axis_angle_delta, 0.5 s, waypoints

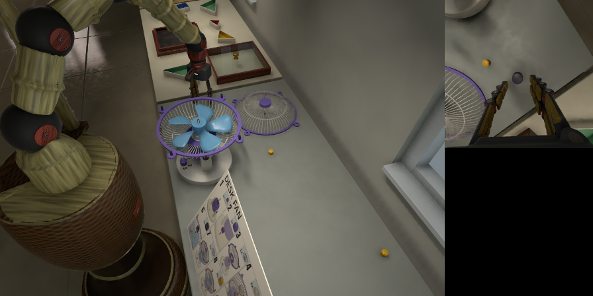R 348 565 833, 0 -1 -100, -94 33 0, 54. Base. Camera 569 -473 1684, -9 66 -75, 100 9 -5

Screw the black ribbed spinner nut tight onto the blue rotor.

position: 0.4 -0.4 -4.6; rotation: 0.96 0.29 -0.02 0.4; gripper: 1.8
base: 0.0 0.0 0.0
